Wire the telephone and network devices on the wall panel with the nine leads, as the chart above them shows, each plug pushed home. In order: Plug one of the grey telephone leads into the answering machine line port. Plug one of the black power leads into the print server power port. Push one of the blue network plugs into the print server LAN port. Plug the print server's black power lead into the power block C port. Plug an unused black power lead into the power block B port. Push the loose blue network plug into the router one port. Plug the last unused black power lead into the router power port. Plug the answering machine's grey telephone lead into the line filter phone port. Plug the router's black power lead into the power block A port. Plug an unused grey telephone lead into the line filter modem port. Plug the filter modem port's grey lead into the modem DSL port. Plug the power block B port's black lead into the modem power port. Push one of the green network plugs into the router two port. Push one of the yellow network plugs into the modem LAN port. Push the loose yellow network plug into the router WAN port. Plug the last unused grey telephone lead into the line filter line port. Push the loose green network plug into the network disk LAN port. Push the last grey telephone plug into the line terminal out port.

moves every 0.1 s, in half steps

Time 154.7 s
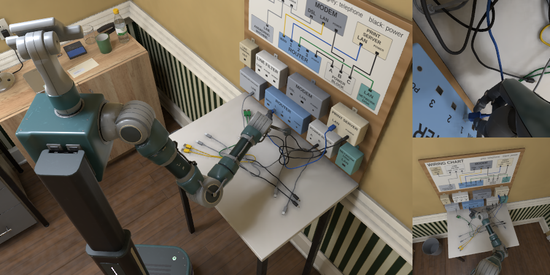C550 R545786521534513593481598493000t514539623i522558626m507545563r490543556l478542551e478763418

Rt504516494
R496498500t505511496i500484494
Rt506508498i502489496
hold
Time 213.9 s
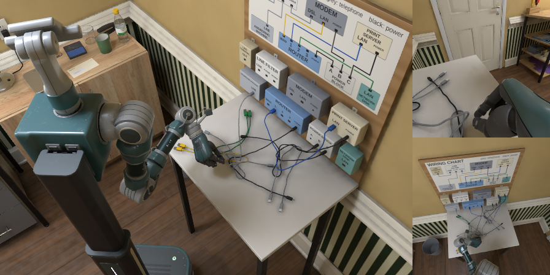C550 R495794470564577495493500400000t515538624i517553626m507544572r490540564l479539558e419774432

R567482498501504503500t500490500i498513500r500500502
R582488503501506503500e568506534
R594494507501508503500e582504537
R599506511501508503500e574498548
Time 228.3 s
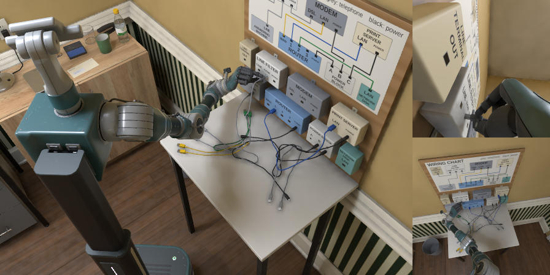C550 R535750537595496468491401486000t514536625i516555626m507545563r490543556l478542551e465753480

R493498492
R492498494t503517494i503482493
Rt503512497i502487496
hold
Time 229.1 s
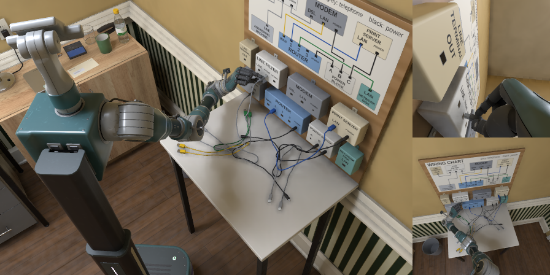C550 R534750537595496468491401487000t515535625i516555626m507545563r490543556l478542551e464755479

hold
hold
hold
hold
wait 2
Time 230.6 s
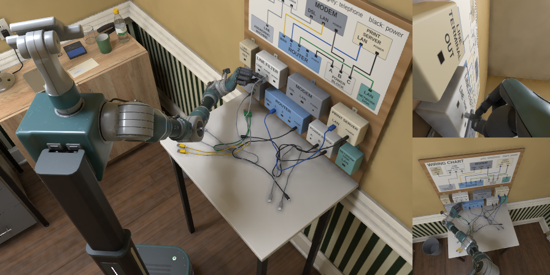C550 R534750536595496468491401487000t515535625i516555626m507545563r490543556l478542551e464755478

R497496496492498507500
R497494496485496513500
R495494496482496516500
R496494498484496515500
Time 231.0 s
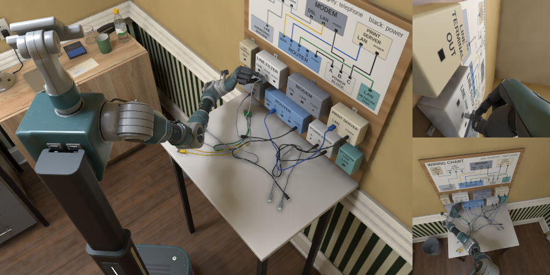C550 R534749536595501470499400496000t514535625i516555626m507545563r490543556l478542551e464759472

R498496499491498509500
R500498500496498503500
R503498504
R504498502
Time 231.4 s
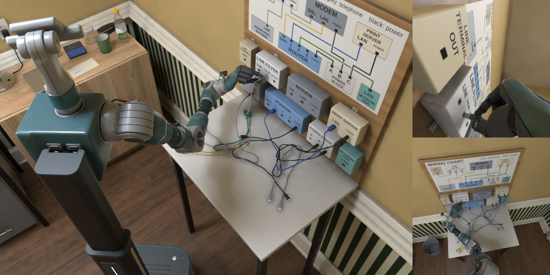C550 R535749537596503471504400500000t514535625i516555626m507545563r490543556l478542551e464760471

R504498502
R504500502
Rt502515495i503485495
Rt503517494i503483494
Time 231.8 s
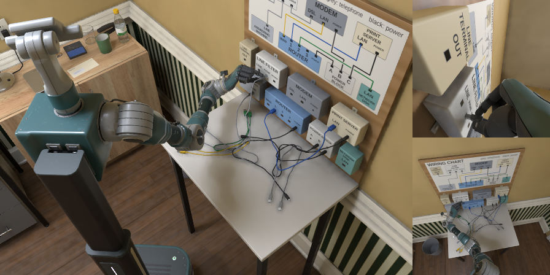C550 R535749537596503471503400500000t513536625i516555626m507545563r490543556l478542551e464759472

Rt503519493i503481492
Rt504521492i504478491
Rt504523491i505476489
Rt505524490i505476489
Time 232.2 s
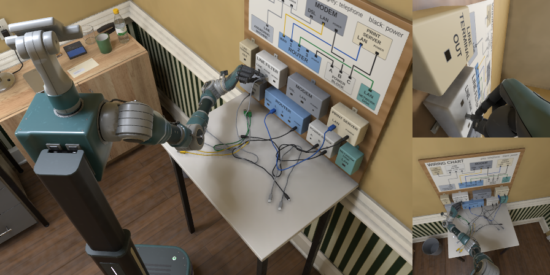C550 R535749537596503471503400500000t513536625i516555626m507545563r490543556l478542551e464759472

hold
hold
hold
hold
hold
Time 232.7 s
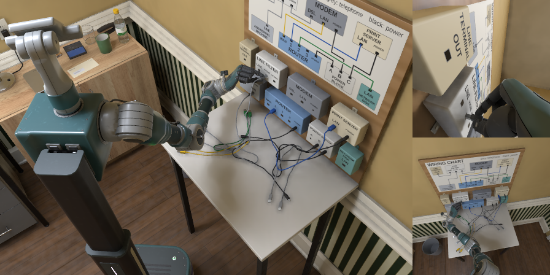C550 R535749537596503471503400500000t513536625i516555626m507545563r490543556l478542551e464759472

hold
hold
R500498496
R496498494
R494500493
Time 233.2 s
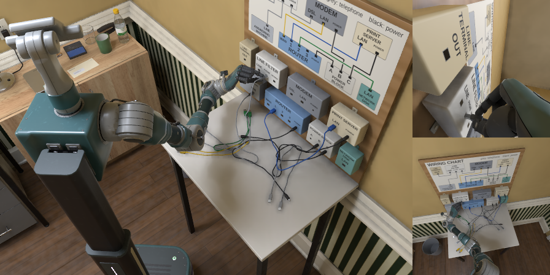C550 R535749537596503471503400500000t514536625i516555626m507545563r490543556l478542551e464760472

R493500492
R492498494t503518494i503483493
Rt503512496i502488496
hold
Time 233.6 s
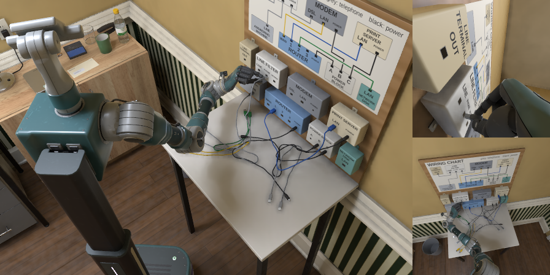C550 R534749536596503471503400500000t514536625i516555626m507545563r490543556l478542551e464760470

hold
hold
hold
hold
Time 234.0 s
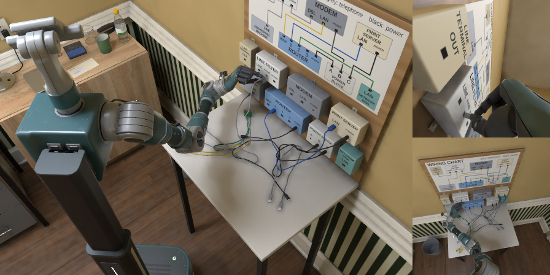C550 R534749536596503471503400500000t515536625i516556626m507545563r490543556l478542551e464760470

hold
hold
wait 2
Rt500512496
hold
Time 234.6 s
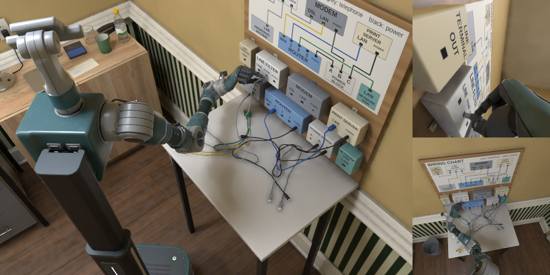C550 R534749536596503471503400500000t515536625i516556626m507545563r490543556l478542551e464760470

hold
hold
hold
hold
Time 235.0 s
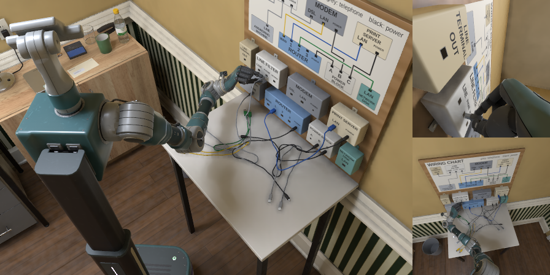C550 R534749536596503471503400500000t514536625i516556626m507545563r490543556l478542551e464760470

hold
hold
hold
hold
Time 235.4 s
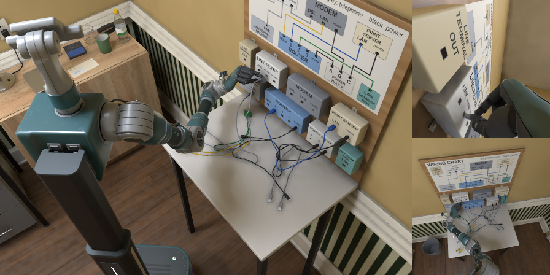C550 R534749536596503471503400500000t514536625i516556626m507545563r490543556l478542551e464760470

hold
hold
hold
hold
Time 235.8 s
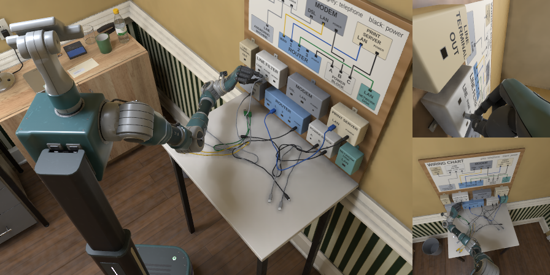C550 R534749536596503471503400500000t514536625i516556626m507545563r490543556l478542551e464760470

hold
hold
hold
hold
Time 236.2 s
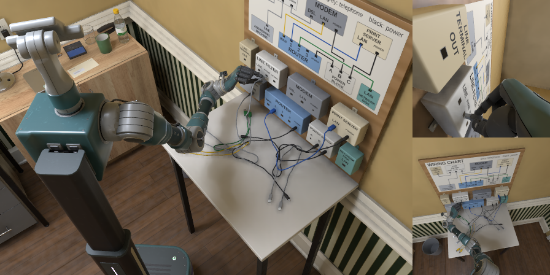C550 R534749536596503471503400500000t514536625i516556626m507545563r490543556l478542551e464760470

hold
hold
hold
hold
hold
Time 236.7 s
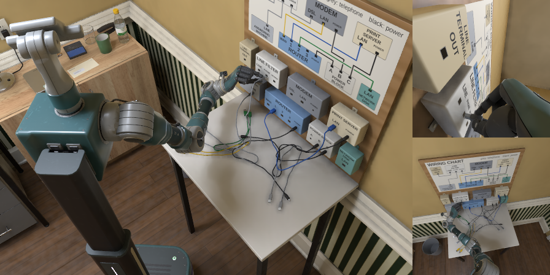C550 R534749536596503471503400500000t514536625i516556626m507545563r490543556l478542551e464760470

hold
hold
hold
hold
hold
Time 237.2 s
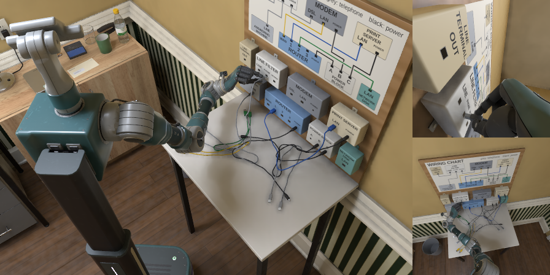C550 R534749536596503471503400500000t514536624i516556626m507545563r490543556l478542551e464760470

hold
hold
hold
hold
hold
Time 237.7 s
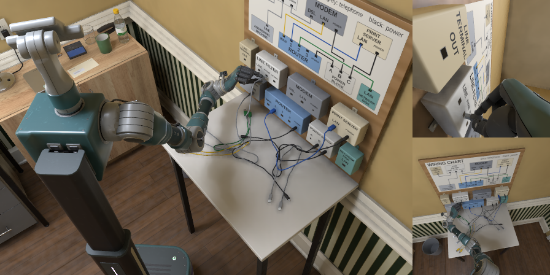C550 R534749536596503471503400500000t514536624i516556626m507545563r490543556l478542551e464760470

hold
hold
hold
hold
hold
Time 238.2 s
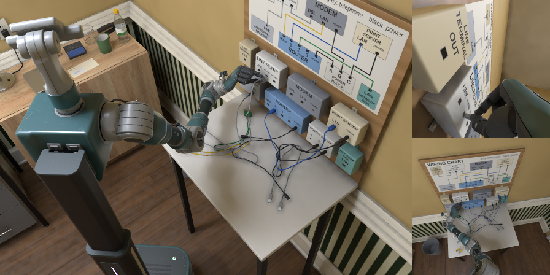C550 R534749536596503471503400500000t514536624i516556626m507545563r490543556l478542551e464760470

Rt501512497i502486495
hold
hold
hold
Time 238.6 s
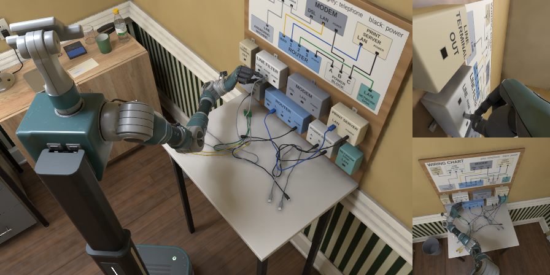C550 R534749536596503471503400500000t514535625i516555626m507545563r490543556l478542551e464760470

R498496499
hold
R498496499
hold
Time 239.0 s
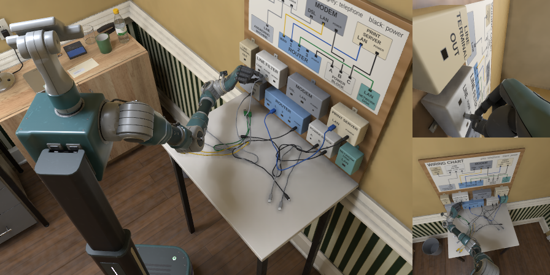C550 R535749537596503471503400500000t514535625i516555626m507545563r490543556l478542551e464760471

hold
hold
hold
hold
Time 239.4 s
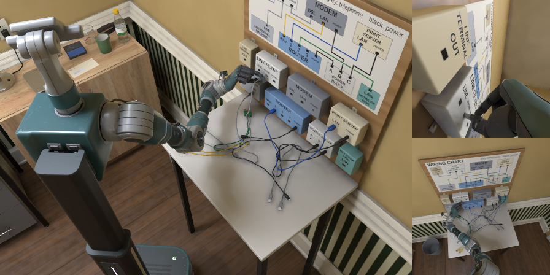C550 R535749537596503471503400500000t514535625i516555626m507545563r490543556l478542551e464760471

hold
hold
hold
hold
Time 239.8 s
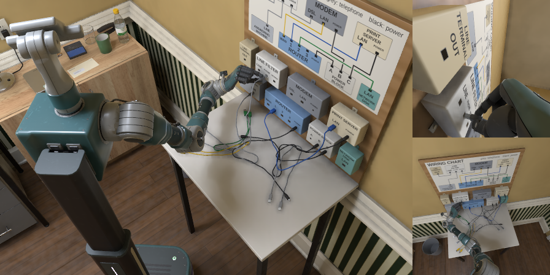C550 R535749537596503471503400500000t514535625i516555626m507545563r490543556l478542551e464760471

hold
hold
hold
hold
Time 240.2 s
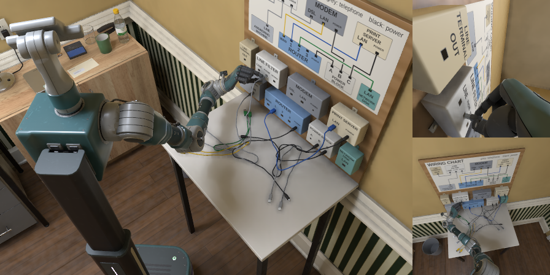C550 R535749537596503471503400500000t514535625i516555626m507545563r490543556l478542551e464760471

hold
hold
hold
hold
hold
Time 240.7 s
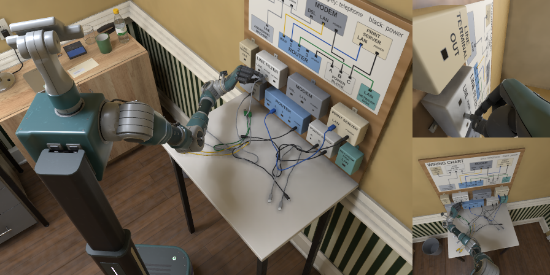C550 R535749537596503471503400500000t514535625i516555626m507545563r490543556l478542551e464760471

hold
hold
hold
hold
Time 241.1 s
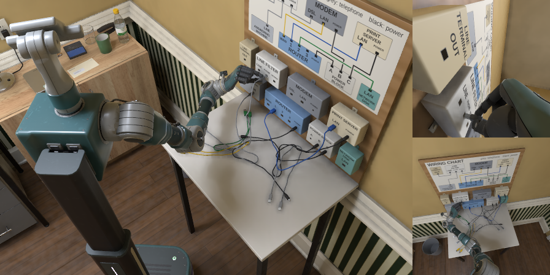C550 R535749537596503471503400500000t514535625i516555626m507545563r490543556l478542551e464760471

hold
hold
R496496498
R497496501
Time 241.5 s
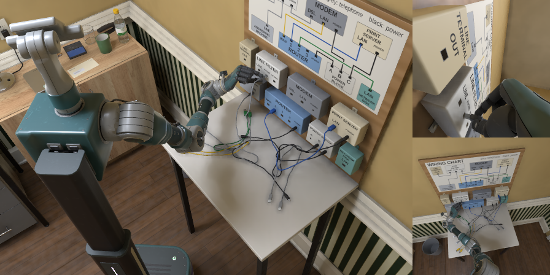C550 R535749537596503471503400500000t514535625i516555626m507545563r490543556l478542551e464760471

hold
R500498500
R500498500
R502498501
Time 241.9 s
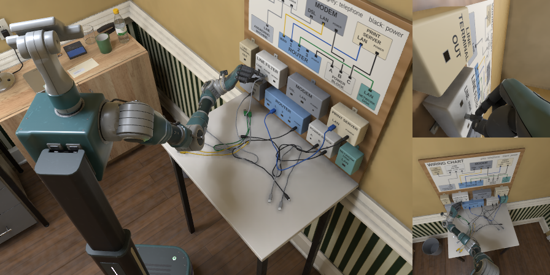C550 R535749538596503471503400500000t514535625i516555626m507545563r490543556l478542551e464760472

R502498501t502513496i502488496
hold
R501498498t503514495i502486495
R501498498t504516495i503484494
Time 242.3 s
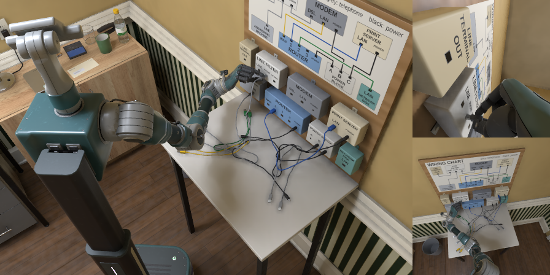C550 R535749538596503471503400500000t513536625i516555626m507545563r490543556l478542551e464759472

Rt504518494i504482493
Rt504520493i504479492
Rt504521492i502477490
Rt503523491i500475488
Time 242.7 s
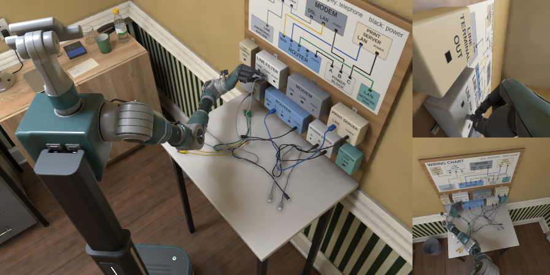C550 R535749538596503471503400500000t513537624i517555627m507545563r490543556l478542551e465759472

Rt505521492i504477490
Rt506522492
Rt506523491i504476489
hold
